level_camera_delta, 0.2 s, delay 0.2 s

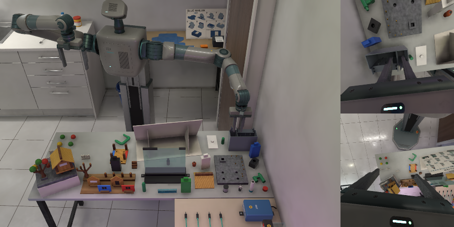R -557 907 1554, 0 100 0, 96 0 -26, 128. L 394 1330 1460, 0 100 0, -100 0 2, 33. Base. Camera 1491, -1 63 77, 100 2 0

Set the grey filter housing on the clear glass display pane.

R500500500 L500543499500500500500 B500500500
